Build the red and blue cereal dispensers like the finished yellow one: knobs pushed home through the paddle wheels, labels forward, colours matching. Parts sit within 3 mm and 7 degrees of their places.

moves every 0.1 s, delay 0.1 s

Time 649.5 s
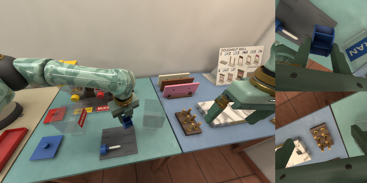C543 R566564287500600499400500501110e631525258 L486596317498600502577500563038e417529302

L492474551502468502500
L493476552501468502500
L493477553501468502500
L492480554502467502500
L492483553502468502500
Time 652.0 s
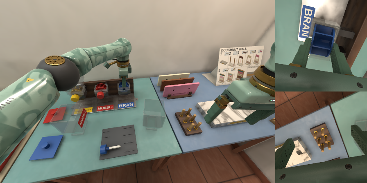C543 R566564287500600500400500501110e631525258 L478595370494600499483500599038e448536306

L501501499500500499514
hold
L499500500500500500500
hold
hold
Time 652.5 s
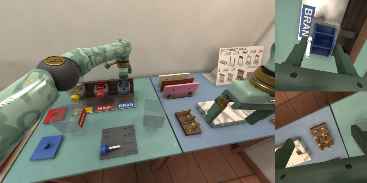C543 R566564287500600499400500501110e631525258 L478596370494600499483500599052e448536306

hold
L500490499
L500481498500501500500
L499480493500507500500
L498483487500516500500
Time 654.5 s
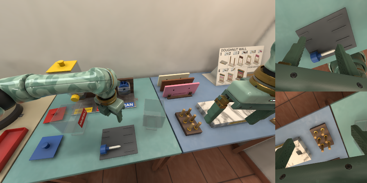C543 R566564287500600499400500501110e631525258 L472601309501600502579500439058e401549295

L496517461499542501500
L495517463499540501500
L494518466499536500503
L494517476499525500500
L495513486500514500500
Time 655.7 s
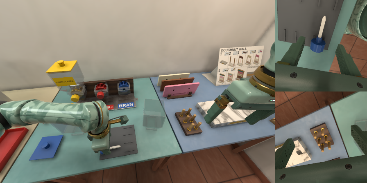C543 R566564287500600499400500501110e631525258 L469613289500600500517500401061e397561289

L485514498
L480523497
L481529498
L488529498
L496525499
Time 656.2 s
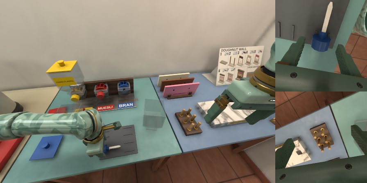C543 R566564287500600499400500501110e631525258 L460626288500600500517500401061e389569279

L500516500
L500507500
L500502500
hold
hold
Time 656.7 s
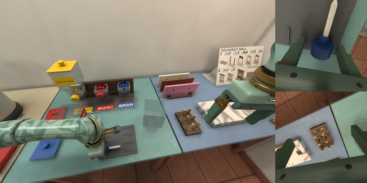C543 R566564287500600499400500501110e631525258 L460631288500600500517500401061e389572278

L500500499500500500472
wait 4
L500499500500500500494
hold
hold
hold
L500492500
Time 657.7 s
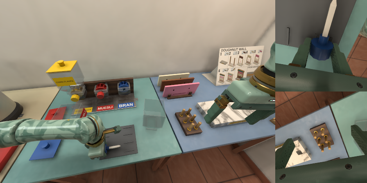C543 R566564287500600499400500501110e631525258 L460631288500600500517500401039e389572278

L501484501500499500500
L504480508501492501500
L508479517500484501500
L513478529500475500500
L517478537501467500500
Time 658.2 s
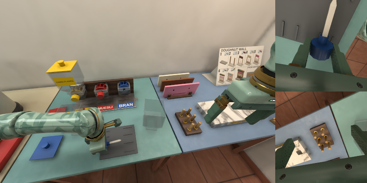C543 R566564287500600500400500501110e631525258 L463622294499600500534500406039e393565285

L519479540501464501500
L519481541500463501500
L519483542501463501500
L519484541501463501500
L519484541501463500500
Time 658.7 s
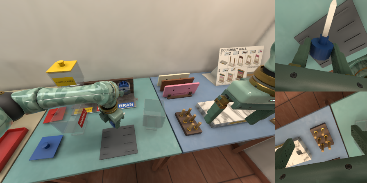C543 R566564287500600500400500501110e631525258 L473611316497600500586502450039e407554297

L518484542501463500500
L516485541501465500500
L514488538501470500500
L509492530500480500500
L504495520500489500500
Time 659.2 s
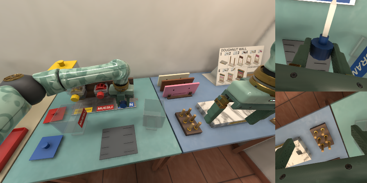C543 R566564287500600500400500501110e631525258 L482603338498600498599503511039e421546304

L500498510
L500500502501499500500
hold
hold
L498500506500500501500
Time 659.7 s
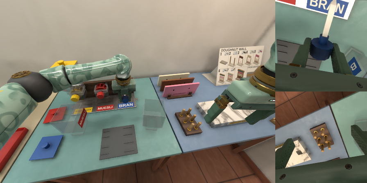C543 R566564287500600499400500501110e631525258 L482603342498600498598502517039e423546304

L497500512
L497500515
L497500517
L496499518
L497499517
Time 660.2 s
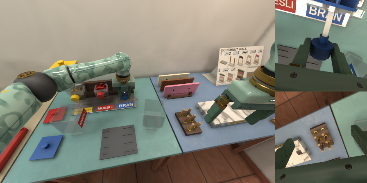C543 R566564287500600499400500501110e631525258 L481603350497600498598504517039e427547305

L498499516
L498499514
L498499510
L498499506
hold
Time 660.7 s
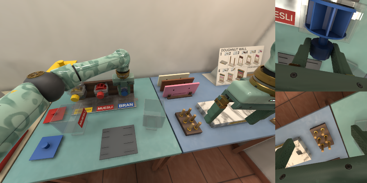C543 R566564287500600500400500501110e631525258 L479603357497600497598503517039e432547306

hold
hold
L499500502501500500516
hold
hold
hold
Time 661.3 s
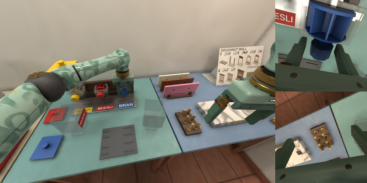C543 R566564287500600499400500501110e631525258 L479603358497600498598503517055e432547305

hold
hold
L500499500
hold
hold
L500490499
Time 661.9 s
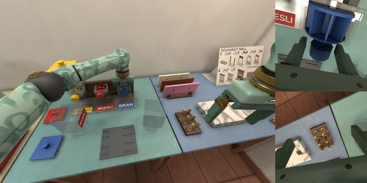C543 R566564287500600499400500501110e631525258 L479603358497600498598503517055e432547306

L500479499
L498471498500498500500
L494469494500494500500
L481470486500485500500
L468474476500475500509
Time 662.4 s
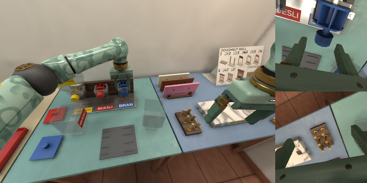C543 R566564287500600499400500501110e631525258 L475589355497600499596503528055e425538305

L459480470500469499500
L456485467500467499510
L454489467499467500500
L453492468499466500509
L452494468500466500500
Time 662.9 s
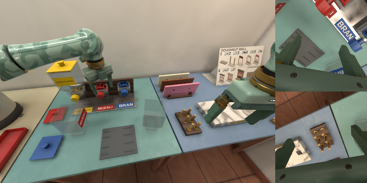C543 R566564287500600499400500501110e631526258 L452581338499600499562501579083e397529292

L451496468500467500510
L450499468500467500500
L451502469499468500509
L452508471499470500500
L457514475500474501508
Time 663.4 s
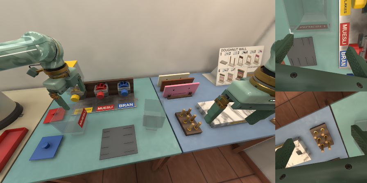C543 R566564287500600499400500501110e631526258 L426581321501600501506499600102e375529270

L471517484500484501500
L485517492499492500500
L495510497
hold
L500500499
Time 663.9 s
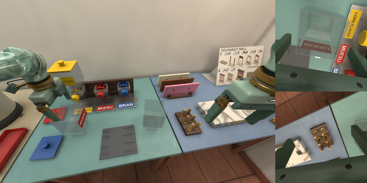C543 R566564287500600500400500501110e631526258 L417588316500600500490500599110e370533262

hold
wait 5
L500512500
L501525500
L501534500e501508503
L500536499
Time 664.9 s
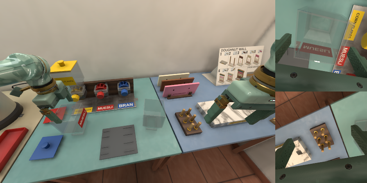C543 R566564287500600499400500501110e631525258 L418595317500600500490500599110e370536263

L500525499
L500513499
hold
L500501500
hold
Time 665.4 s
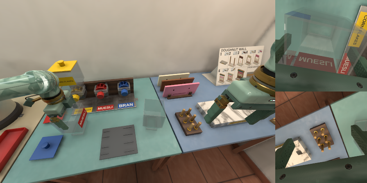C543 R566564287500600500400500501110e631525258 L418605317500600500490500599110e370538263

L500499500500500500488
hold
hold
hold
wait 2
L501491499
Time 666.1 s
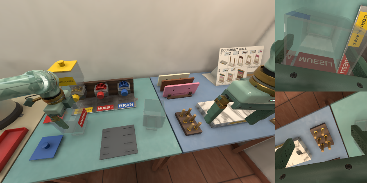C543 R566564287500600499400500501110e631525258 L418605317500600500490500599102e371538263

L504482498500502501500
L514471494500508500500
L524463491500515500500
L531457494500522500500
L535455499500528500500
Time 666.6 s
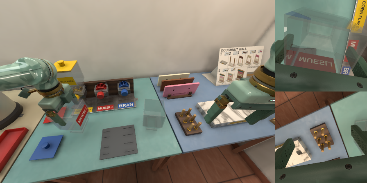C543 R566564287500600499400500501110e631525258 L427589314500600500511500599102e373532267

L535455506500532500500
L532456514500534500500
L527458524500536500500
L522462532500535500500
L516467540500534500500
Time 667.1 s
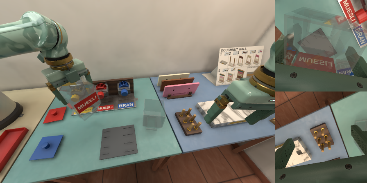C543 R566564287500600499400500501110e631525258 L443566324499600500570501572102e386521282

L511472546501533500500
L505478552501530499500
L500484556501527500500
L495493557501522500500
L493501553501516500500
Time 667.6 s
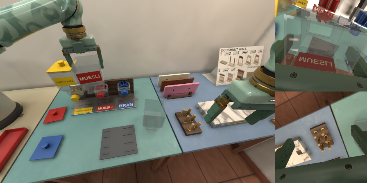C543 R566564287500600500400500501110e631525258 L445555353500600499597500524102e407522296

L493510536501508501500
L495514519
L496509507501500500500
L498502501501500500500
hold
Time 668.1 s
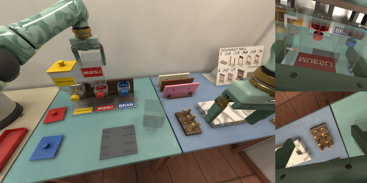C543 R566564287500600499400500501110e631525258 L443559364500600500599500517102e415526301

hold
L500506499
L500513499500499500500
L500516499
L500515499
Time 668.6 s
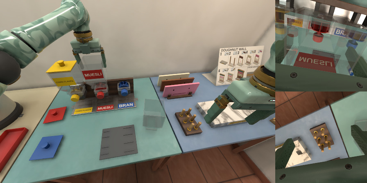C543 R566564287500600499400500501110e631525258 L443564364499600500598501517102e414529301

L500512499
L500508499
L500505499e497501498
L500503499e498499499
hold
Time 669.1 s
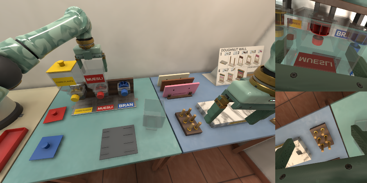C543 R566564287500600500400500501110e631525258 L443569364500600500598500518102e412531301

hold
L500502500500500500510
hold
hold
hold
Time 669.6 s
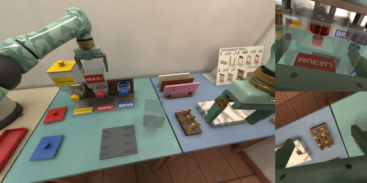C543 R566564287500600499400500501110e631525258 L443570364500600500598500518110e412531301

hold
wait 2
L500490499
L500478499
L500464499
L501455499
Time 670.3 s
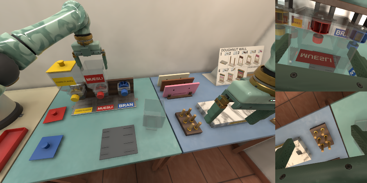C543 R566564287500600499400500501110e631525258 L443561363500600500598500518110e414526300

L503461497500498499500
L506475493499494498500
L515491483499486495500
L525505473498478491500
L530515467496472489500
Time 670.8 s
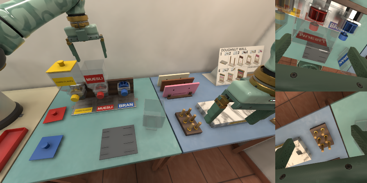C543 R566564287500600499400500501110e631525258 L450550357508600500593493537110e411519298

L533523465494468488500
L534528466492467488500
L535531467490467487500
L535533469489469487500
L535535470488471488500e488517496
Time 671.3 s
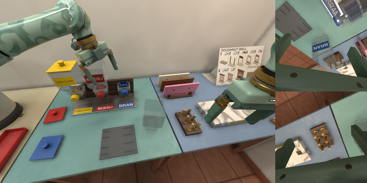C543 R566564287500600499400500501110e631525258 L469566339531595497551486585110e399527293

L537537473488473490500
L540538477489476491500
L542538481491482492500
L542535484493487494500
L534525490496493496500
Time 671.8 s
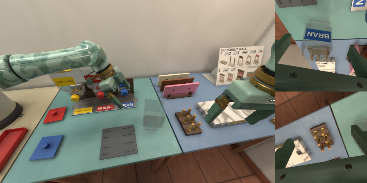C543 R566564287500600499400500501110e631525258 L490586328546589496513498599110e402537296

L523515494
L512507497500499499500
hold
hold
hold
L510505500
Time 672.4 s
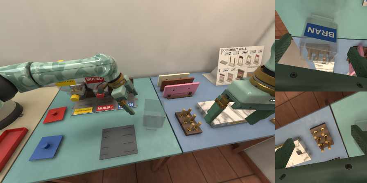C543 R566564287500600499400500501110e631525258 L497590327547588496510499599110e405540298

L522512499
L533518497499501500500
L539522496
L540523495e535510510
L537520495
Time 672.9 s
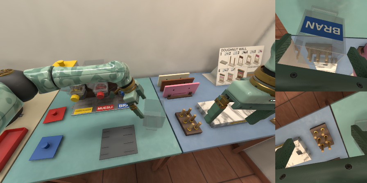C543 R566564287500600499400500501110e631525258 L512599326547588494511501599110e421545304

L526514496
L514507498
L506503499
hold
hold
